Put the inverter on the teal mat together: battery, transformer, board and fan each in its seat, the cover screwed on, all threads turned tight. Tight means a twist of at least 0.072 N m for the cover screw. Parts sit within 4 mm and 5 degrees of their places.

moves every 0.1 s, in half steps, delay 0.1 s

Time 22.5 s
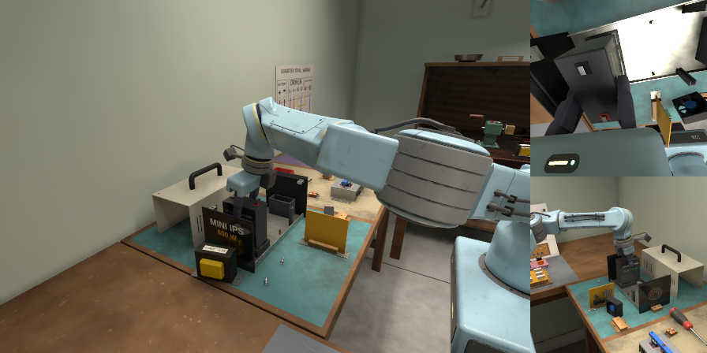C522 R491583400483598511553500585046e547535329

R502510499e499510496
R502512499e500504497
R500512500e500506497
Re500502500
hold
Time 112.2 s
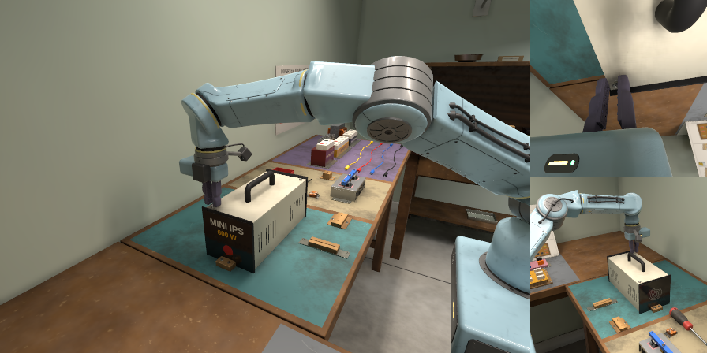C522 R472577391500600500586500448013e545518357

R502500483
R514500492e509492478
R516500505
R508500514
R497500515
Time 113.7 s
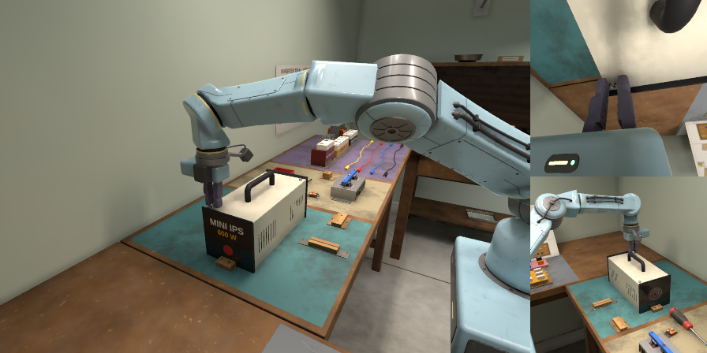C522 R472577391500600500586500448013e546518356

R490500487
R502500483
R513500490
R516500505
R508500514
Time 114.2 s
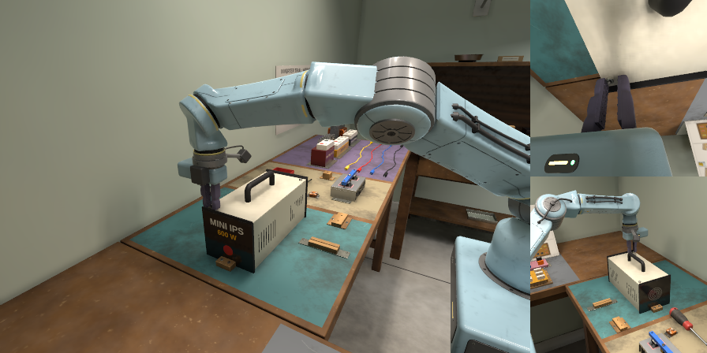C522 R472577389500600500586500449015e546518355

R497500515
R486500508
R485500497e489520506
R489500486
R502500483
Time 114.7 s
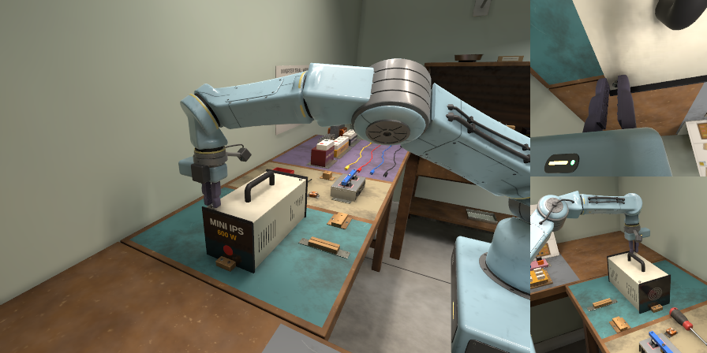C522 R472577391501600500586499448013e545519357

R514500492
R516500505
R508500514
R497500515
R486500508
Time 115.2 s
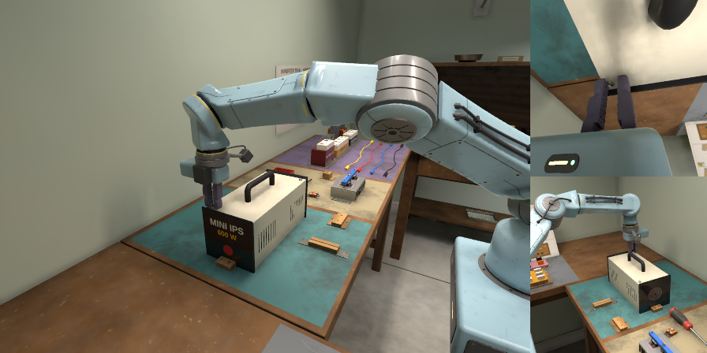C522 R473577390500600500586500448014e546517355

R485500497
R490500487
R502500483
R513500490
R516500505
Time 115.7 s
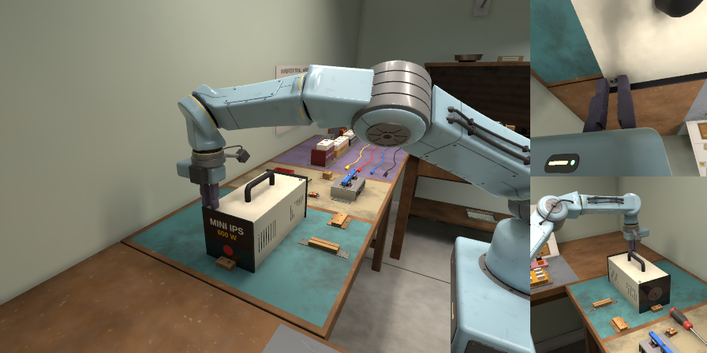C522 R472578389501600500586499448013e546519356

R511500514500504500500
R503498510499510498500
R495500504499512498500
hold
hold
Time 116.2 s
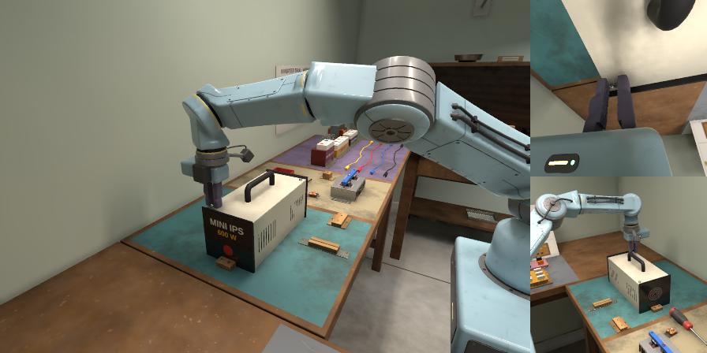C522 R473577391500600500583500444013e546518356

hold
hold
R495498504500494500500
R492498506500488500500
R489500498500490500500
R489500488
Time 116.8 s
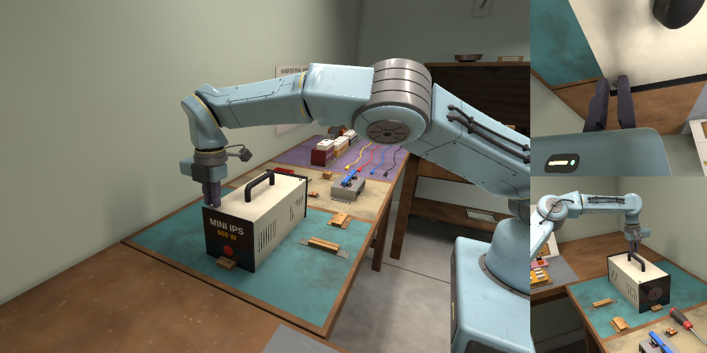C522 R472577391501600499585499447013e545519358

R498500484e501502482
R510500487e508492474
R517502499e509486486
R512500513
R502500516
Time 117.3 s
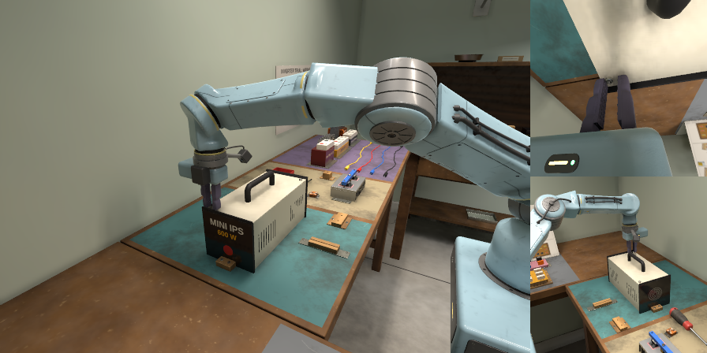C522 R473577389500600500586500449015e546518355

R488500511
R483500501
R489500488
R497500482
R509500486
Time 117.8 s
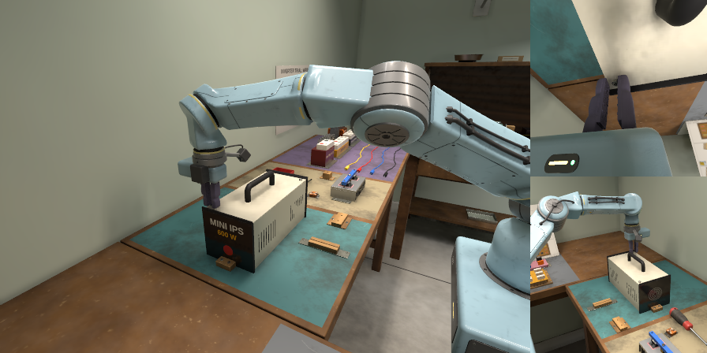C522 R471577390501600499586499448013e545519357

R517500499
R512500513
R502500516
R490500513
R484500499
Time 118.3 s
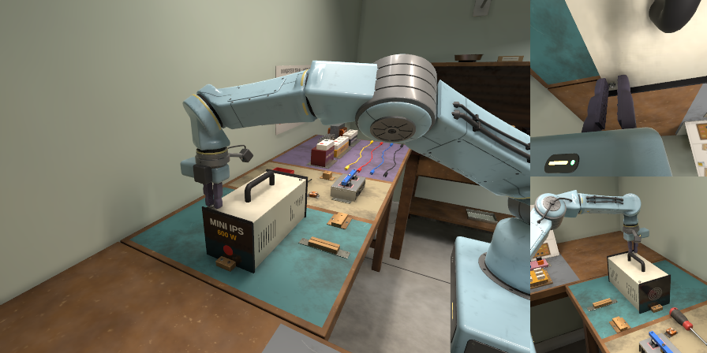C522 R473577391500600500586500448013e546517356

R488500487
R498500484
R510500487
R517500499e508490481
R512498513
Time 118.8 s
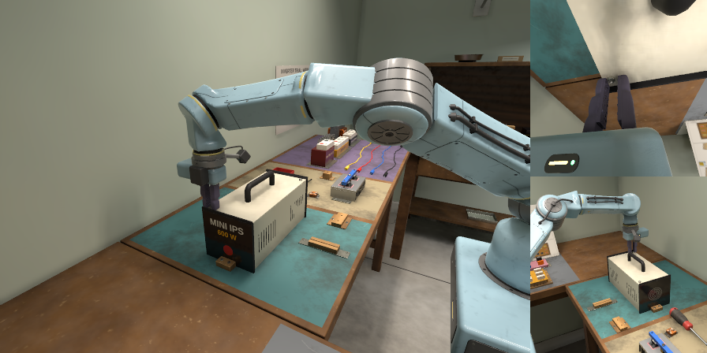C522 R472578389500600499586499448014e546518356

R502500516
R490498513
R484500499
R489500488
R496502485
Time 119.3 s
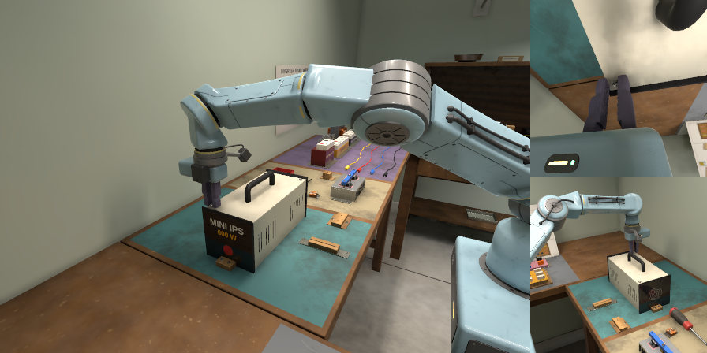C522 R472577391501600499586499448013e545519357

R510502487
R517500499
R513498510
R502498516
R490498513
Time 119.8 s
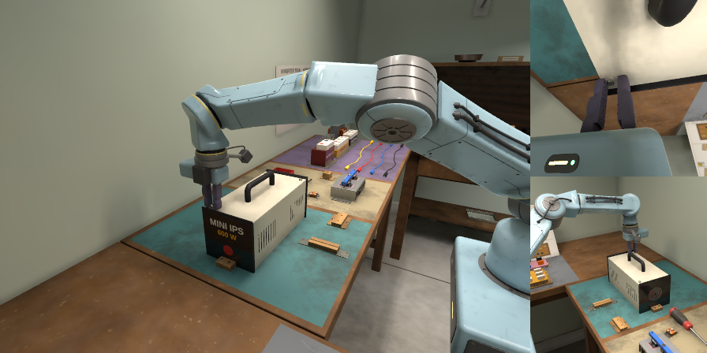C522 R473578390500600500586500448014e546517355

R484500499
R488502487
R495502484
R510502487
R517500499
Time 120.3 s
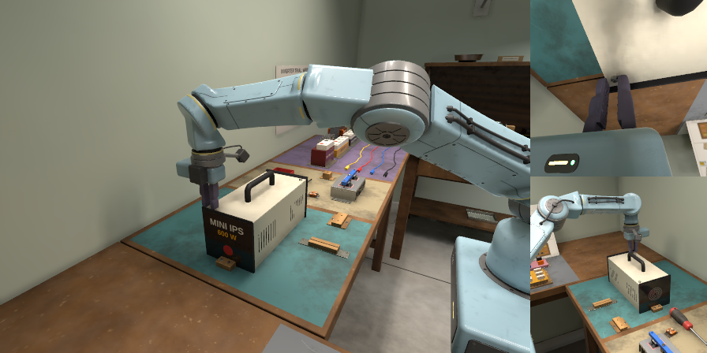C522 R471578389501600499586499448013e545519357

R514498512
R505498514500508500500e497504500
R496498508500506500500
R494500505499462498500
R497500510500414500500
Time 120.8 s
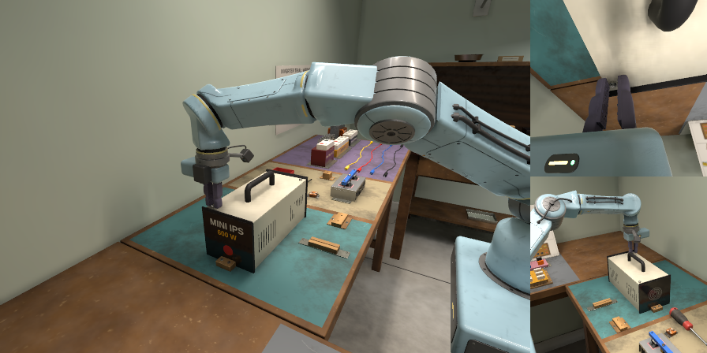C522 R473577390500600500584500446013e546518355

R497500510500392500500e505484529
R496500505500392500487e502490526
R496500501500464500500
R499498498500552500500
R502498496500604500500
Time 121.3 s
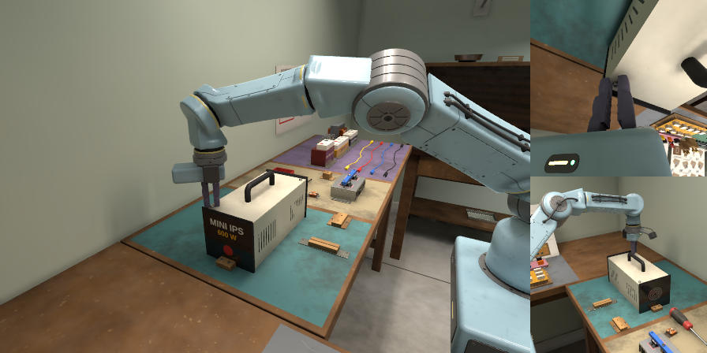C522 R471578392500600499599500515008e546515362

R502498496500614500500e494520469
R502498496502614499500
R501498494502612499500
R501498494502612499500e491528472
R499498496502614499500
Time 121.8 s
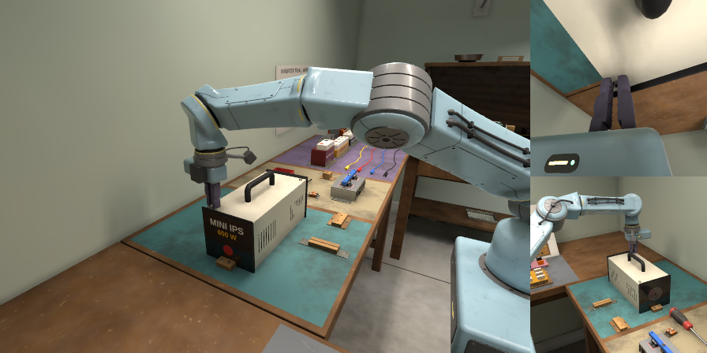C522 R472578391500600499565499424007e545520355

R499498496502590499500
R500498497500544500500
R502500499500512500500
hold
hold
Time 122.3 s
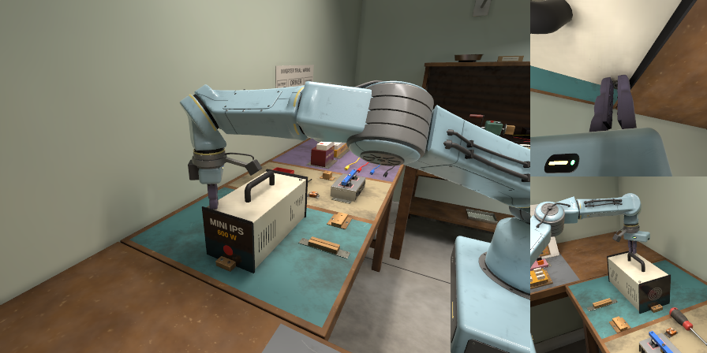C522 R472578390500600500507500400007e543525351

R502500499500458500510e502492503
R504500499500416500505
R504500502500400500500
R502500506500402500500e507478520
R500500507500404500500
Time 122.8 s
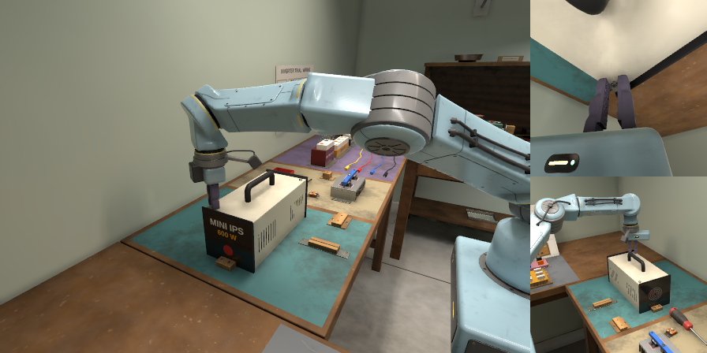C522 R472578390500600500553500415012e545521353

R499500506500418500488
R498498504500484500500
R497500500500556500500e493518488
R498500497500592500500
R499500496500600500500
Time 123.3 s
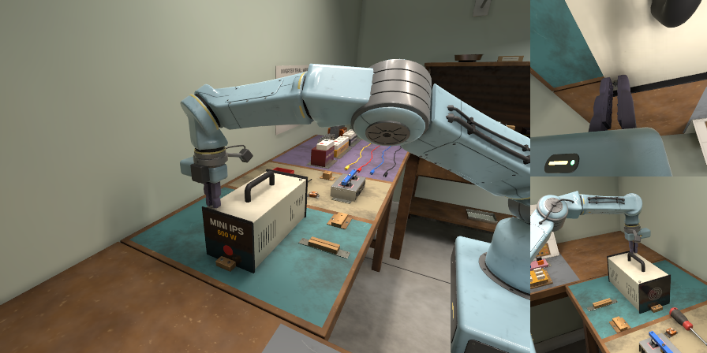C522 R472578391500600499577499437007e545519356

R499500496500598500500e493526478
R499500496502590499500
R499500498502558499500
hold
R500500500500504500500
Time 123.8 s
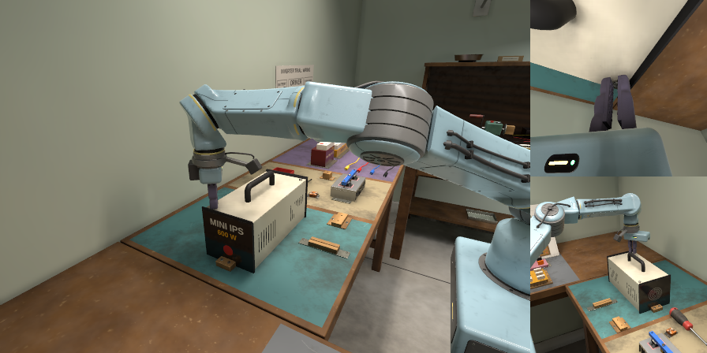C522 R472578390500600500509500400007e543525351

hold
R500500500500494500510
R503500500500460500505
R504500499500424500500e508478507
R504500502500406500500
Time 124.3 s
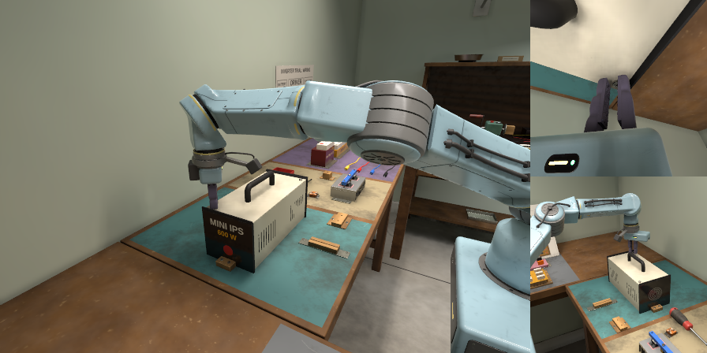C522 R472578390500600500520500402012e544524352

R501500504500404500500
R500498507498402501500e507478522
R499498506498418501488
R497502502500484500500
R497500500500558500500
